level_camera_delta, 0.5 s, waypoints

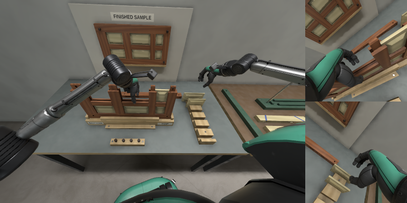R 307 346 495, -7 99 14, -14 -15 98, 34, tips 15 22 124, 24 72 126, 7 72 125, -10 40 66, -22 39 60. L -76 348 361, 3 100 -5, 0 -5 -100, 42, tips 15 -19 125, 24 -75 125, 6 -76 126, -10 -40 66, -22 -39 60. Base. Head -18 41. Camera 1325, 2 72 69, 100 -3 0

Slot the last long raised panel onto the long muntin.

R504584549484514513501t500500500i500500500m500500500r500500500l500500500 L481407505505501500501t500500500i500499501m499500500l500500500 B500500500
